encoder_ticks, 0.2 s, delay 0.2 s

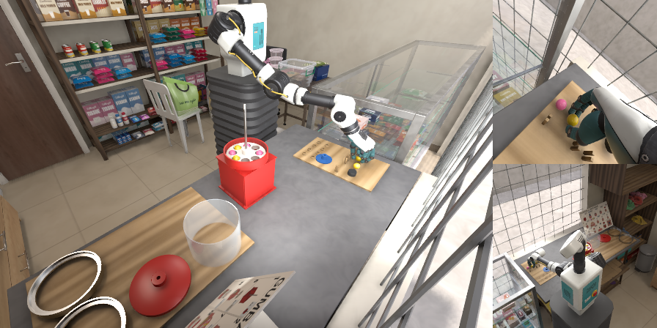R joints 45 -11 43 -4 -52 1, 671 -87 24, -1 9 -100, 99 12 0, 20, tips 15 28 124, 24 63 126, 7 64 125, -10 40 64, -21 39 58. Torso joints 432. Base. Camera 804 -960 584, -52 60 -61, 77 64 -3
2565,1920,2541,2008,1455,2061,20,15,28,124,24,63,126,7,64,125,-10,40,64,-21,39,58,432,0,0,2048

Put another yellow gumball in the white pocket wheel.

2549,1917,2646,1999,1367,2060,5,15,31,124,24,61,126,7,62,125,-10,40,64,-21,39,59,432,0,0,2048
